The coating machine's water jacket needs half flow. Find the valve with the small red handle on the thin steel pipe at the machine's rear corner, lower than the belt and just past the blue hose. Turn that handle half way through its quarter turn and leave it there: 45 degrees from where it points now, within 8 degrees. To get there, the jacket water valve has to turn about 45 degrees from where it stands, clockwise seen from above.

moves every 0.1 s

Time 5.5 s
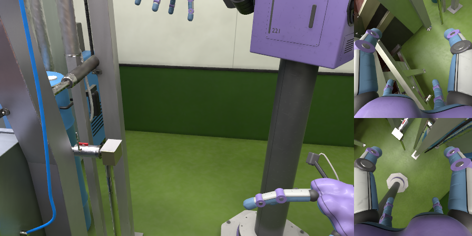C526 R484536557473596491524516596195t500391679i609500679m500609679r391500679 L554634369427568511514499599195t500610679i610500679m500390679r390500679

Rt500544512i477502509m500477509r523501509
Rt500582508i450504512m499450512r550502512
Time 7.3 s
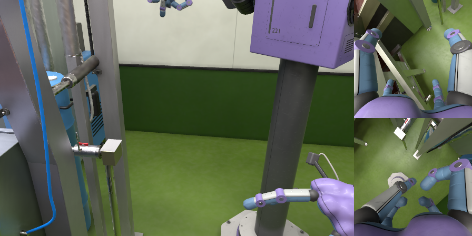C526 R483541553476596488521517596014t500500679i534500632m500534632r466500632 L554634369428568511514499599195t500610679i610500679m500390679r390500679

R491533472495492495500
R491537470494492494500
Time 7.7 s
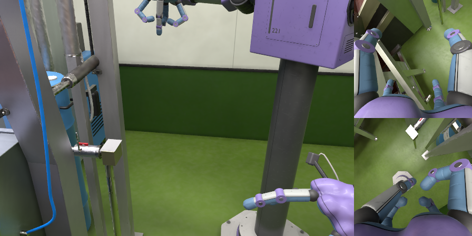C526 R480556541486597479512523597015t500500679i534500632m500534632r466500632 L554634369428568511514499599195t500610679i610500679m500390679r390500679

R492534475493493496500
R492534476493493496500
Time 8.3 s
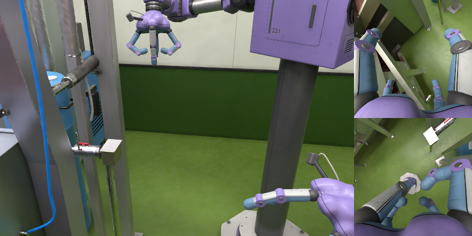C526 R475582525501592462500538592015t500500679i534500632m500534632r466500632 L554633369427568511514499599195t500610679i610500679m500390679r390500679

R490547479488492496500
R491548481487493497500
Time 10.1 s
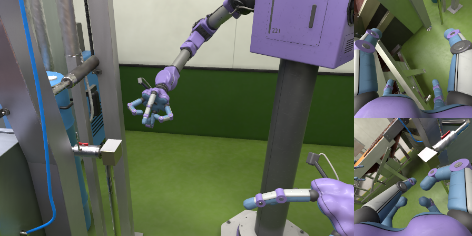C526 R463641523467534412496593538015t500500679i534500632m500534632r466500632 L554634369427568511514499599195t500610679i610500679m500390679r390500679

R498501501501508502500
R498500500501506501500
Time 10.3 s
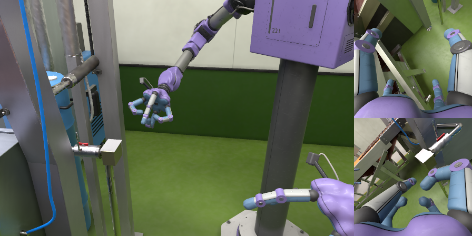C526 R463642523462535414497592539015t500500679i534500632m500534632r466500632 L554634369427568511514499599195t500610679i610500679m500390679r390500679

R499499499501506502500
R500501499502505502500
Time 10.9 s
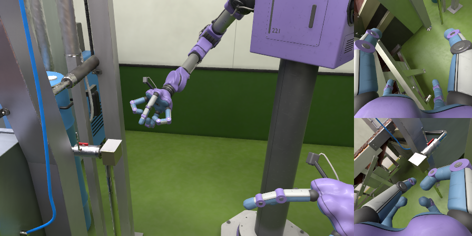C526 R460641523446538425501590544015t500500679i534500632m500534632r466500632 L554634369427568511514499599195t500610679i610500679m500390679r390500679

R488495497509517500500
R484494494511516498500
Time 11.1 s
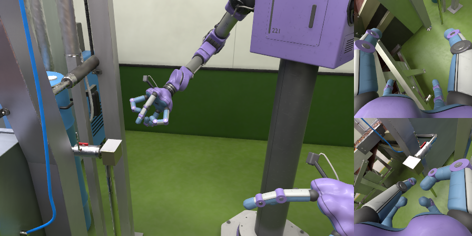C526 R457641523437543435507587549015t500500679i534500632m500534632r466500632 L554634369427568511514499599195t500610679i610500679m500390679r390500679

R481494490512514496500
R479495485514512493500
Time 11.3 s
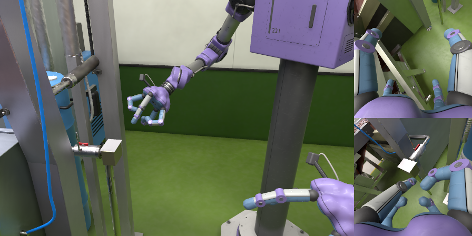C526 R453640521433550445515581556015t500500679i534500632m500535632r466500632 L554634369428568511514499599195t500610679i610500679m500390679r390500679

R477496480515510491500
R474498477515508490500
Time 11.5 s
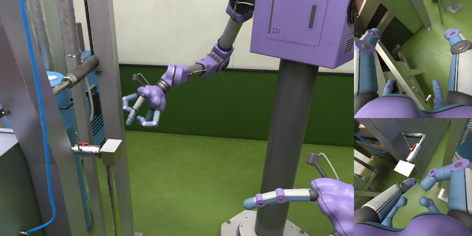C526 R448639516434560455524574563015t500500679i534500632m500535632r466500632 L554634369428568511514499599195t500610679i610500679m500390679r390500679

R471500477515507490500
R469502478514506490500
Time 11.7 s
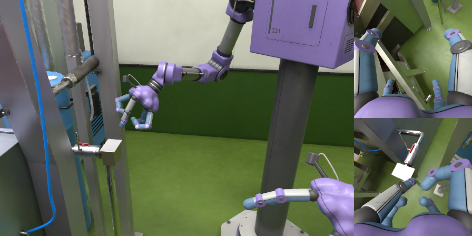C526 R442640512437569465532565569015t500500679i534500632m500535632r466500632 L554634369428568511514499599195t500610679i610500679m500390679r390500679

R469503479514506491500
R472504481513506492500
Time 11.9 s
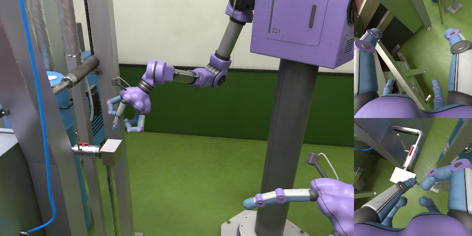C526 R435641507440576474539556573015t500500679i534500632m500535632r466500632 L554634369428568511514499599195t500610679i610500679m500390679r390500679

R476503483511505493500
R482503489508504495500
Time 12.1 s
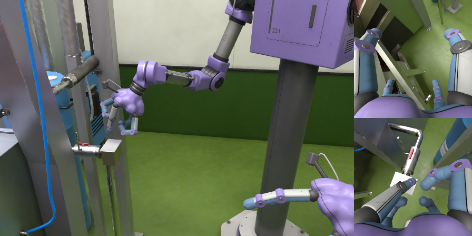C526 R431642504443580482544548576015t500500679i534500632m500535632r466500632 L554634369428568511514499599195t500610679i610500679m500390679r390500679

R490502495
hold
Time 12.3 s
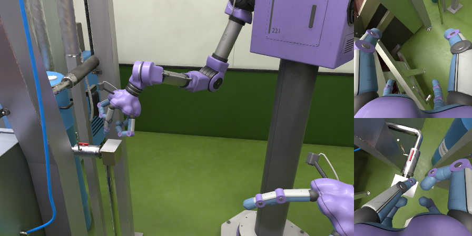C526 R429642503444581484545546576015t500500679i534500632m500535632r466500632 L554634369428568511514499599195t500610679i610500679m500390679r390500679

hold
hold
hold
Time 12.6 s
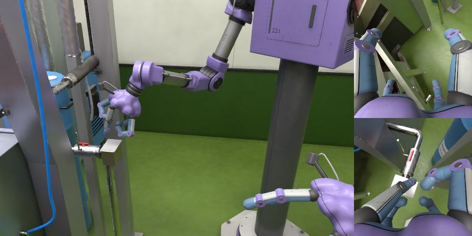C526 R429642503444581484545546576015t500500679i534500632m500535632r466500632 L554634369427568511514499599195t500610679i610500679m500390679r390500679

R486503501500500498500
R472506501499500497500
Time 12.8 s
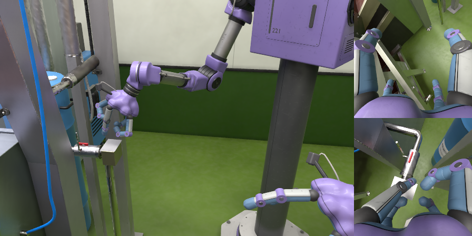C526 R425643503445582484546546576015t500500679i534500632m500535632r466500632 L554634369427568511514499599195t500610679i610500679m500390679r390500679

R466508501498500496500
R469510500498499496500
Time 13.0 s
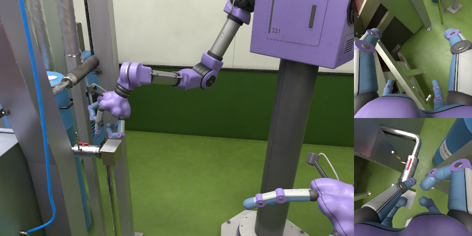C526 R419645504448584483547545576015t500500679i534500632m500535632r466500632 L554634369427568511514499599195t500610679i610500679m500390679r390500679

R474511498498499496500
R480511497499500497500
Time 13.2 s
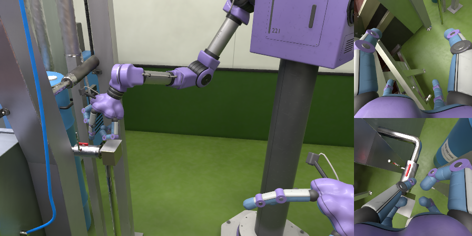C526 R413648503451585482548544575015t500500679i534500632m500535632r466500632 L554634369428568511514499599195t500610679i610500679m500390679r390500679

R487509497
R493508496500500500500
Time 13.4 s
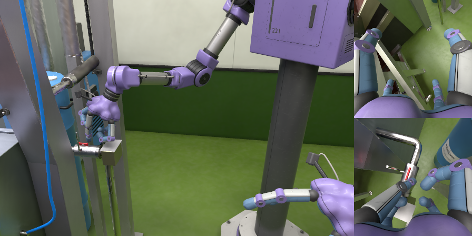C526 R411649502451585482549544575015t500500679i534500632m500535632r466500632 L554634369428568511514499599195t500610679i610500679m500390679r390500679

R497506494
R498502492
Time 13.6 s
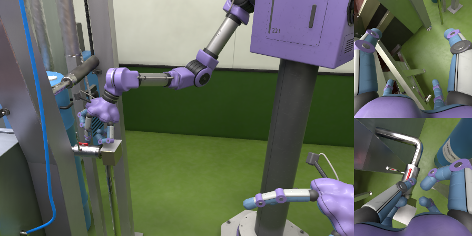C526 R410650501451585482549544575015t500500679i534500632m500535632r466500632 L554634369428568511514499599195t500610679i610500679m500390679r390500679

R499499492
R501500493
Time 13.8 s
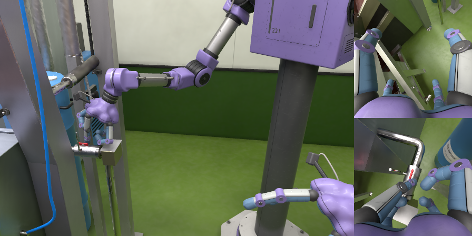C526 R410650500451585482549544575012t500503677i534500632m500535632r466500632 L554634369428568511514499599195t500610679i610500679m500390679r390500679

R501500492t500497501
R501500492
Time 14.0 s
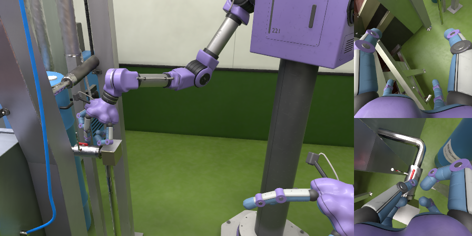C526 R410650499451585482549544576010t500505676i534500632m500535632r466500632 L554634369428568511514499599195t500610679i610500679m500390679r390500679

R500500493t500493504
R500501493t500494504
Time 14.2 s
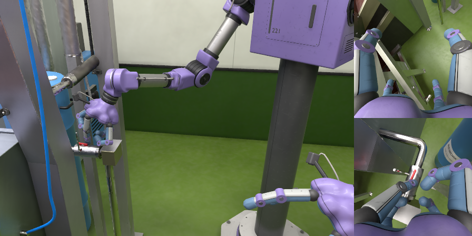C526 R410650498451585482549544576009t500506675i534500632m500535632r466500632 L554633369427568511514499599195t500610679i610500679m500390679r390500679

R500501493t500493504
R500501493t500489506
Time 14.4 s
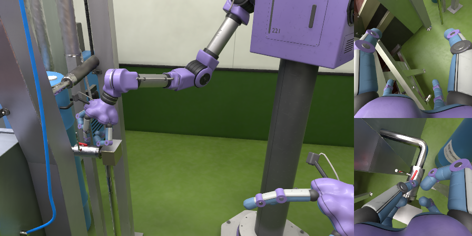C526 R410650497451585482549544576008t500507674i534500632m500535632r466500632 L554634369427568511514499599195t500610679i610500679m500390679r390500679

R500502494t500487507
R500502494
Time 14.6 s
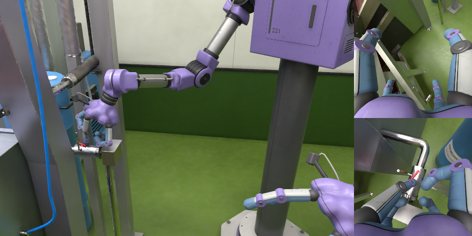C526 R410650496451585482549544576013t500502677i534500632m500535632r466500632 L554634369427568511514499599195t500610679i610500679m500390679r390500679

R499501495t500489506
R499500496t500490505
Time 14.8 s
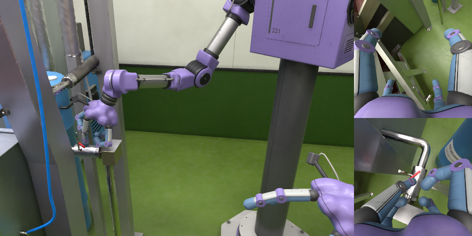C526 R410650495451585482549544576015t500500678i534500632m500535632r466500632 L554633369427568511514499599195t500610679i610500679m500390679r390500679

R499500496t500490505
R499500496
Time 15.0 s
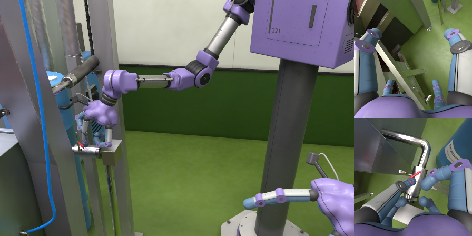C526 R410650495451585482549544575015t500500679i534500632m500535632r466500632 L554634369427568511514499599195t500610679i610500679m500390679r390500679

R498500496
hold
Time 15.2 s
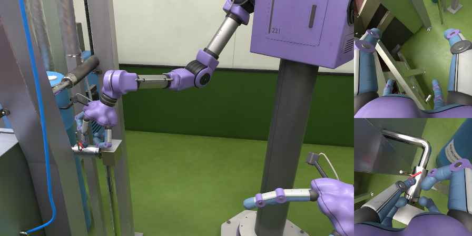C526 R410651494451585482549544575015t500500679i534500632m500535632r466500632 L554634369427568511514499599195t500610679i610500679m500390679r390500679

R498499497
hold
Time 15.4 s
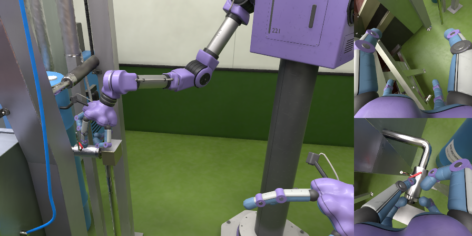C526 R410651494451585482549544575015t500499679i534500632m500535632r466500632 L554634369427568511514499599195t500610679i610500679m500390679r390500679

hold
hold
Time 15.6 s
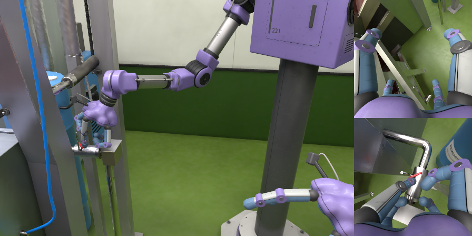C526 R410651494451585482549544575016t500499679i534500632m500535632r466500632 L554634369427568511514499599195t500610679i610500679m500390679r390500679

R504496503t500492504
R511491508
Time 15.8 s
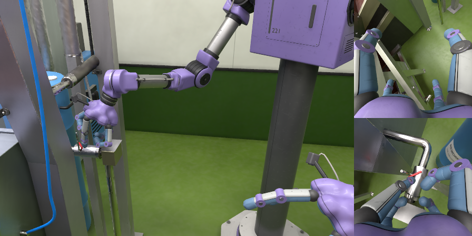C526 R411649495451585482549544575021t500494682i534500632m500535632r466500632 L554634369427568511514499599195t500610679i610500679m500390679r390500679

R527485509499500502500
R541480508498500504500t500505498
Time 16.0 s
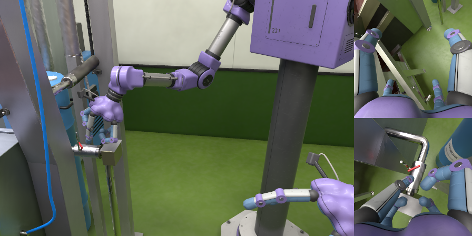C526 R417646497449584481548546575023t500492683i534500632m500535632r466500632 L554634369427568511514499599195t500610679i610500679m500390679r390500679

R548475506498500505500t500507497
R546472505498500504500t500507497 L500500500
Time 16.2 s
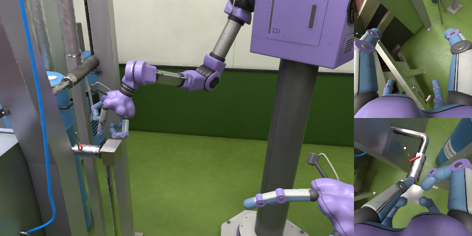C526 R427640498446582479546549574017t500498680i534500632m500535632r466500632 L554634369427568511514499599195t500610679i610500679m500390679r390500679

R543471504499500504500
R539471504499500504500
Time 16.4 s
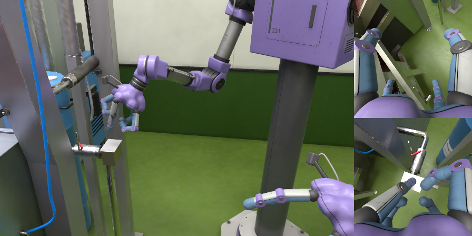C526 R436634499443579478544551574015t500500679i534500632m500535632r466500632 L554634369427568511514499599195t500610679i610500679m500390679r390500679

R533473503499500503500
R525476503499500503500
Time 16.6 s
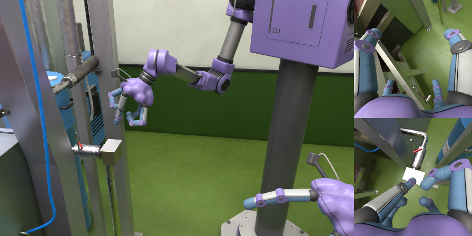C526 R442628500441578477543553573015t500500679i534500632m500535632r466500632 L554634369427568511514499599195t500610679i610500679m500390679r390500679

R514486502
R505495500
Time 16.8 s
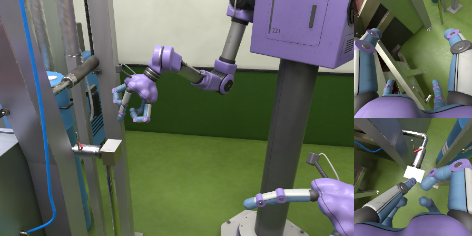C526 R445625500440577477542554573015t500500679i534500632m500535632r466500632 L554634369427568511514499599195t500610679i610500679m500390679r390500679

hold
R500500500
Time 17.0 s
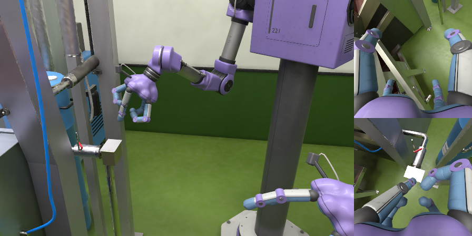C526 R445626500440577477542554573015t500500679i534500632m500535632r466500632 L554634369427568511514499599195t500610679i610500679m500390679r390500679

Rt500499500i500500501r500500501
Rt500484506i504500513m500504513r496500513
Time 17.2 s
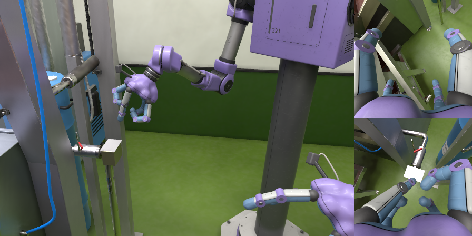C526 R445626500441577477542554573016t500499679i535500633m500535633r466500633 L554634369427568511514499599195t500610679i610500679m500390679r390500679

Rt500448512i524500537m500524537r476500537
Rt500421507i555500544m500555544r445500544
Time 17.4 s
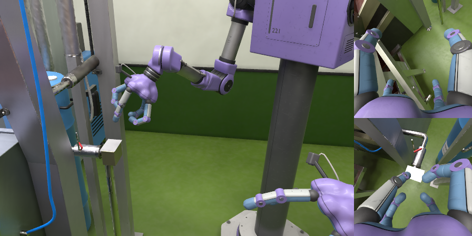C526 R445626500441577477542554573065t500464690i548500661m500548661r452500660 L554634369427568511514499599195t500610679i610500679m500390679r390500679

Rt500415494i567500529m500567529r432500529
Rt500446490r451500509
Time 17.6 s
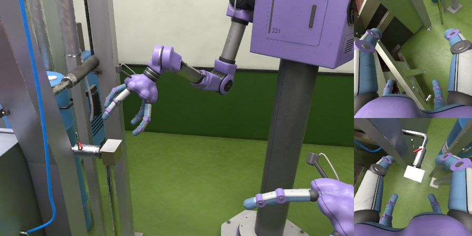C526 R445626500441577477542554573169t500408686i596501681m500596680r403500680 L554634369427568511514499599195t500610679i610500679m500390679r390500679

Rt500471490i524499499m500524499r476500499
hold
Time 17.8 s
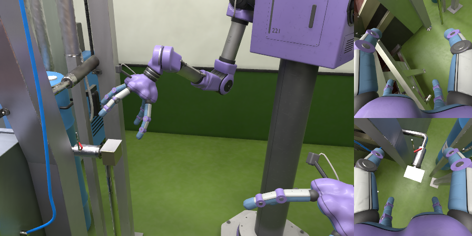C526 R445626500441577477542554573195t500393680i609500679m500608679r391500679 L554634369427568511514499599195t500610679i610500679m500390679r390500679

hold
hold
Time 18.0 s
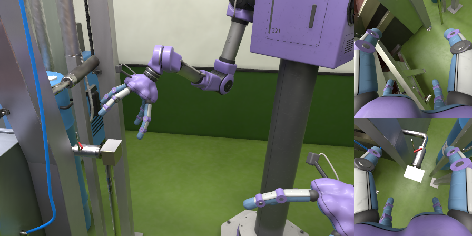C526 R445625500441577477542554573195t500390679i610500679m500610679r390500679 L554634369427568511514499599195t500610679i610500679m500390679r390500679

hold
hold
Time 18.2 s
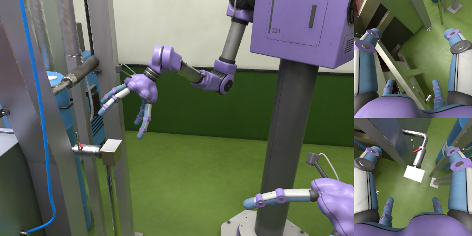C526 R445625500441577477542554573195t500390679i610500679m500610679r390500679 L554634369427568511514499599195t500610679i610500679m500390679r390500679

hold
hold
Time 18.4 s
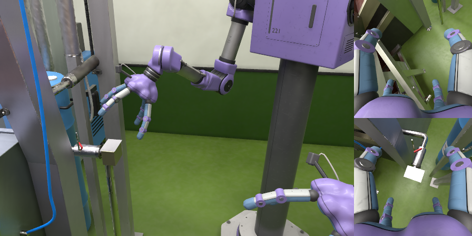C526 R445626500441577477542554573195t500390679i610500679m500610679r390500679 L554634369427568511514499599195t500610679i610500679m500390679r390500679

hold
hold
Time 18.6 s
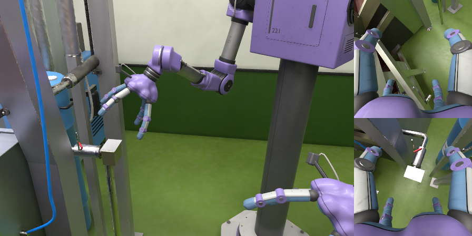C526 R445626500441577477542554573195t500390679i610500679m500610679r390500679 L554634369427568511514499599195t500610679i610500679m500390679r390500679

hold
hold
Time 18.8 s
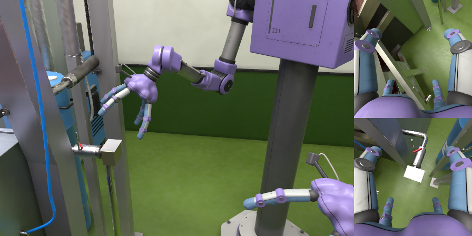C526 R445626500441577477542554573195t500390679i610500679m500610679r390500679 L554634369427568511514499599195t500610679i610500679m500390679r390500679

hold
hold
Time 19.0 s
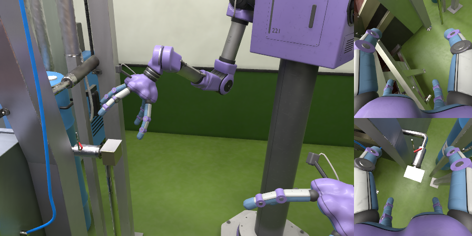C526 R445626500441577477542554573195t500390679i610500679m500610679r390500679 L554634369427568511514499599195t500610679i610500679m500390679r390500679

hold
hold
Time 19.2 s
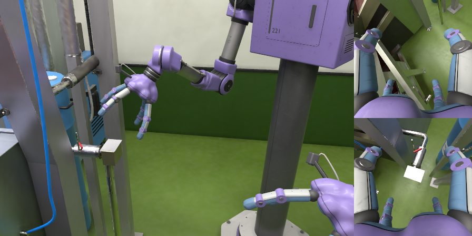C526 R445626500441577477542554573195t500390679i610500679m500610679r390500679 L554634369427568511514499599195t500610679i610500679m500390679r390500679

done
